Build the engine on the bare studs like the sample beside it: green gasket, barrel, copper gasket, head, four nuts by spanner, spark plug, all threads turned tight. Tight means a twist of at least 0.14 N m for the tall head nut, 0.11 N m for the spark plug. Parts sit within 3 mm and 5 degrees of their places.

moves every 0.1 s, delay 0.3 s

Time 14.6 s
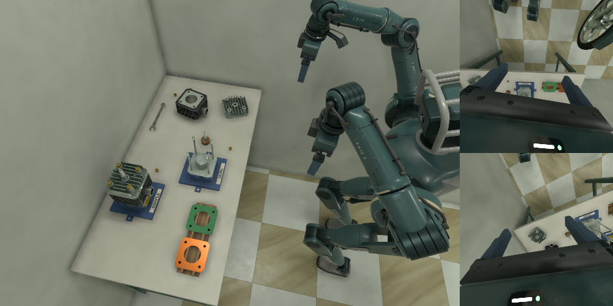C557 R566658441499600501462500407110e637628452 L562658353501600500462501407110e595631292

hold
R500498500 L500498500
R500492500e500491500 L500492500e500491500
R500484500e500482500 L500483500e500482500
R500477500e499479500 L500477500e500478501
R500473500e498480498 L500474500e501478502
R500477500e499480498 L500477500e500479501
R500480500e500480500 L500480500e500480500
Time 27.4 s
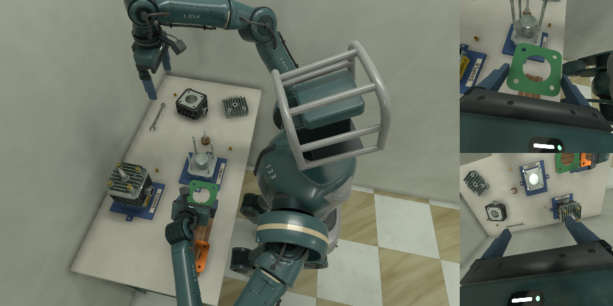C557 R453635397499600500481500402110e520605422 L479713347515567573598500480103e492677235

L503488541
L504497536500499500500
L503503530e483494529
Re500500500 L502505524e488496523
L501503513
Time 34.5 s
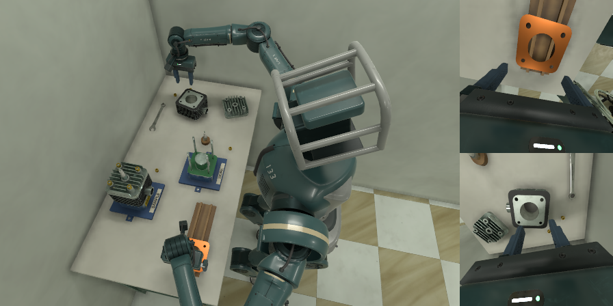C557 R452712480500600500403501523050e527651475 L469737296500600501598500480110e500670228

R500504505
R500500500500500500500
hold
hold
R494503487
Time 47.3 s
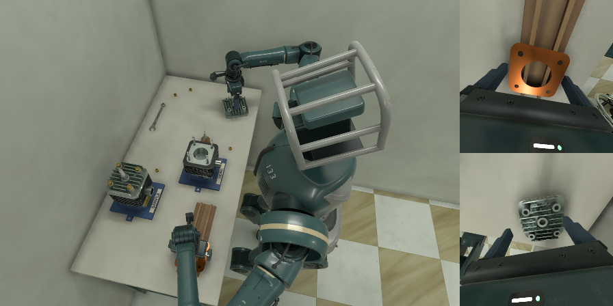C557 R507733477500600500474500596102e582674482 L472748307500600500598500479110e489674236

hold
L500500500500500500489
hold
hold
hold
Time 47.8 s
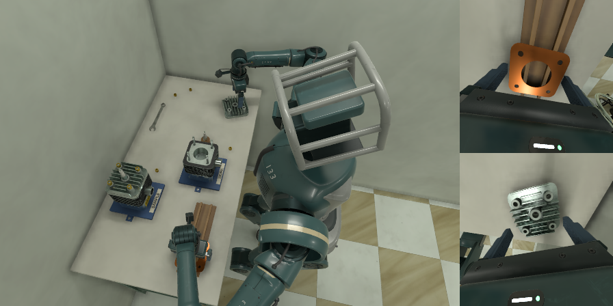C557 R511734480500600500478500598102e586678481 L472748307500600500598500479110e489674236

hold
L500500500500500500495
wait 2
L500492500
L501483502
L502472513
L503464525e481485516
L504462536
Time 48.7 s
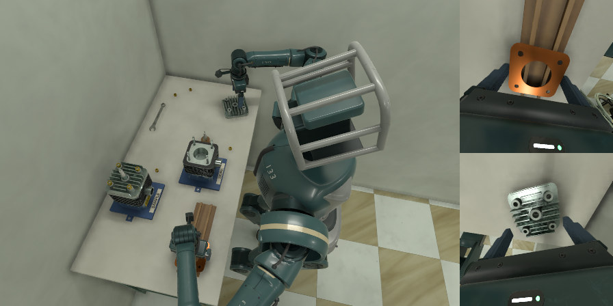C557 R510734480500600500478500598102e586678481 L472747307500600500598500479103e490674236

L506464543
L506465546
L506466547
L506467548
L506468548e481478549
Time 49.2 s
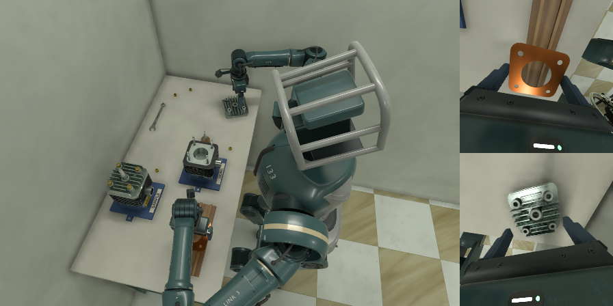C557 R510734480500600500478500598102e586677481 L474728322500600500598500479103e478667247

L507469549
L507470549
L506473550
L506477550
L506483546
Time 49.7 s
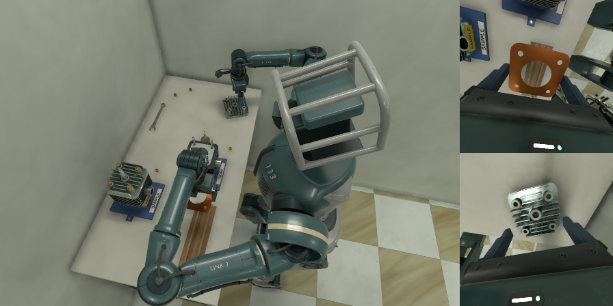C557 R510734480500600500478500598102e586677481 L477710349500600500598500479103e466656275

L506489540
L504498533
L503505526
L501505514
hold
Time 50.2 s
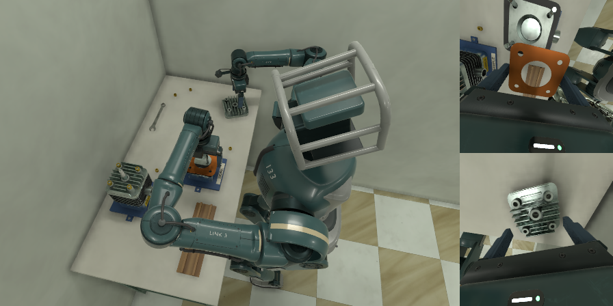C557 R510734480500600500478500598102e586677481 L481699375500600499598500479103e465649301

hold
hold
L494498513
L488497524
L488502523
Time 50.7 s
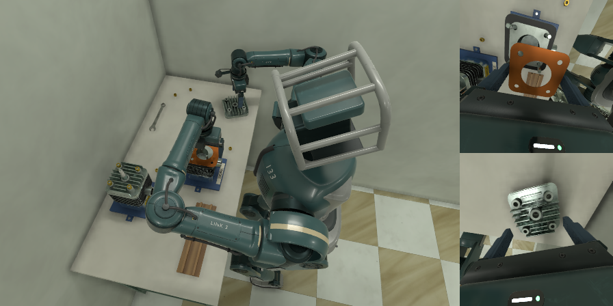C557 R510734480500600500478500598102e586677481 L481701382500600500598500479103e466650308

L491508516500500501500
L496509508
L499506503
hold
hold
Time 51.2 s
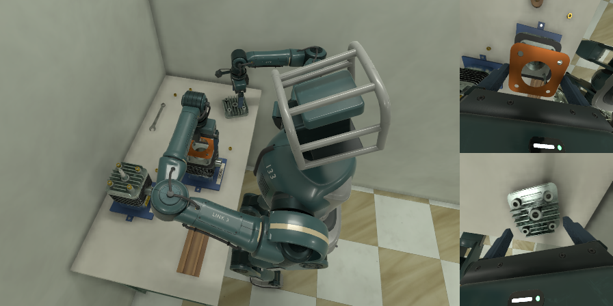C557 R510734480500600500478500598102e586677481 L477702391500600499598500479103e467651316

hold
L500500500
L500501500
L500503500
L500504500
L500505500
L500505500
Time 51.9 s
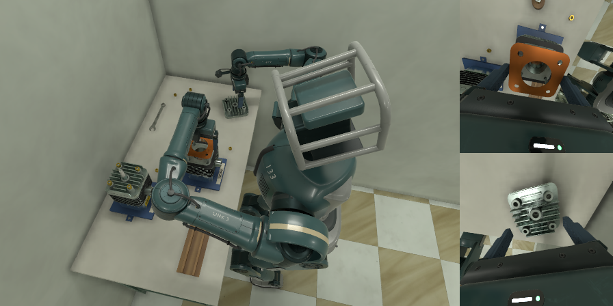C557 R510734480500600500478500598102e586677481 L476704392499600500598501479103e467652317

L500505500
L500505500
L500503500
hold
hold
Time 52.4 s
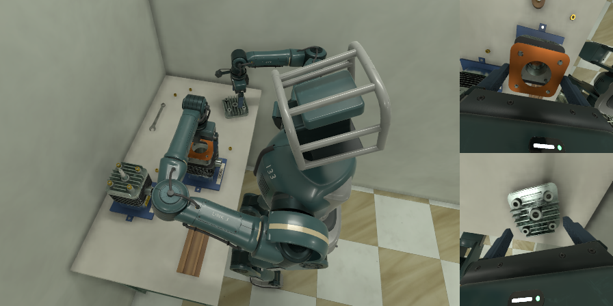C557 R510734480500600500478500598102e586677481 L476706392499600500598501479103e467653317

L500512500
L500523500
L500523500
L500516500
L500509500
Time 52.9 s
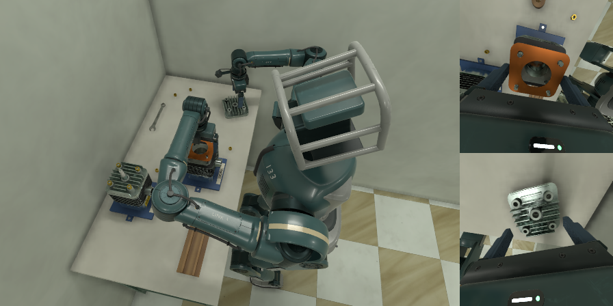C557 R511734480500600500478500598102e586677481 L476709392499600500598501479103e467654317

hold
hold
hold
hold
hold
